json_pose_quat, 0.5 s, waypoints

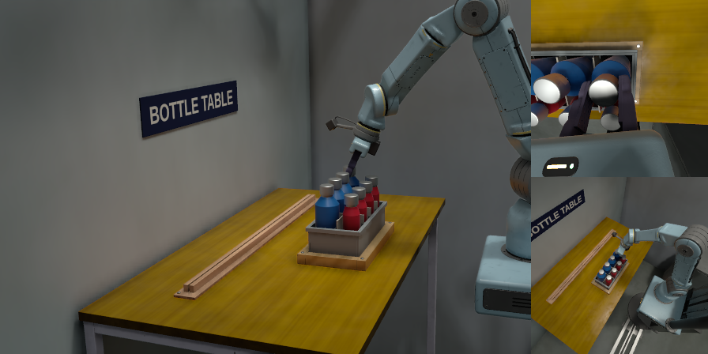R 518 -29 170, 40 7 -91, 18 -98 0, 32. Base. Camera 89 1539 515, 38 -90 -22, -92 -38 -4
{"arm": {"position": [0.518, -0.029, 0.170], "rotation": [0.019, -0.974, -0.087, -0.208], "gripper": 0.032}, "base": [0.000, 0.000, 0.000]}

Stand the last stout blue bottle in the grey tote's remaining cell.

{"arm": {"position": [0.517, -0.029, 0.165], "gripper": 0.047}}
